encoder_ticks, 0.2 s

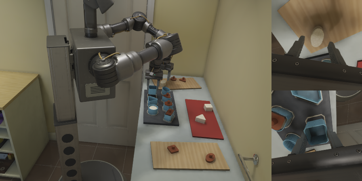R joints 102 -14 -111 86 -67 13 122, 451 85 941, 0 0 -100, -93 36 0, 51. L joints 104 21 -125 81 -62 17 9, 600 233 931, 0 0 -100, 62 -79 0, 62. Torso joints 754. Base. Camera -113 -1131 1647, 30 82 -48, 95 -32 5
3212,1885,789,3029,1286,2200,3442,51,3230,2283,624,2974,1344,2244,2153,62,754,0,0,2048

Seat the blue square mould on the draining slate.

3204,1884,783,3023,1289,2195,3437,49,3224,2279,622,2970,1346,2240,2151,62,754,0,0,2048
